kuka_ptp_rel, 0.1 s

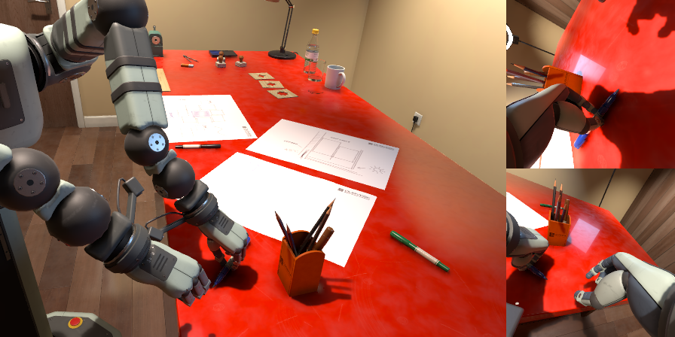R joints 113 19 52 91 24 5 -14, 588 1 84, -6 41 -91, 99 14 0, 17, tips 12 19 104, 13 59 105, 5 37 63, -9 34 56. L joints 122 -10 19 94 34 5 12, 577 136 13, -3 21 -98, -99 -14 0, 2, tips 12 -28 105, 13 -48 106, 5 -37 56, -9 -35 49. Torso joints 784. Camera 845 -316 525, -40 77 -50, 87 50 7

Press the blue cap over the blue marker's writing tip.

R: PTP_REL {A1 0.03, A2 0.03, A3 0.00, A4 0.08, A5 0.01, A6 0.04, A7 0.01}
L: PTP_REL {A1 0.04, A2 0.00, A3 0.02, A4 0.07, A5 0.02, A6 0.03, A7 0.03}
L: GRIP(0.0)
L: SET_middle({middle_x 0.0, middle_y -0.1, middle_z -1.0})
